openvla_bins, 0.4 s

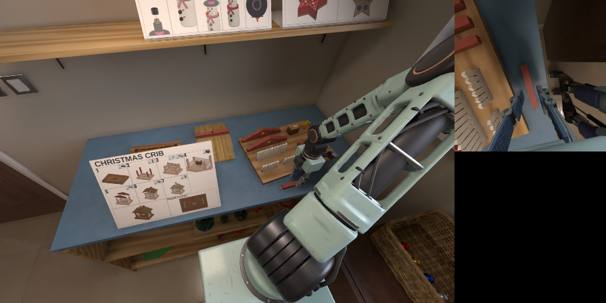R 310 120 812, 0 63 78, 29 74 -60, 34. Base. Head -14 51. Camera 769, 0 -63 -78

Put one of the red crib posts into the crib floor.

115 128 122 144 166 96 63 128 128 128 128 128
